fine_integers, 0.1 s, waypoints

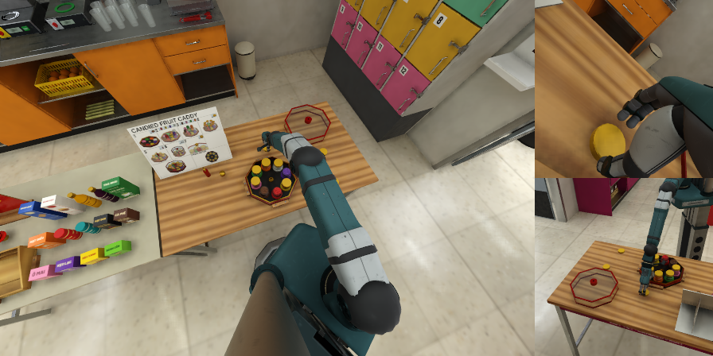R 451 609 33, 0 0 -100, 55 83 0, 52, tips 15 14 124, 21 80 125, 4 81 125. Base. Head 40 66. Camera -15 212 927, 31 26 -91, 64 -77 0
45116,60860,3308,9087,30035,-2,5185,1534,1363,12420,2138,8007,12496,376,8089,12478,0,0,0,6993,11503

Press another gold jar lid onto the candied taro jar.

45187,60843,2316,9083,30046,-5,4600,1524,1689,12415,2141,7763,12493,375,7796,12474,2,0,3,6889,11476
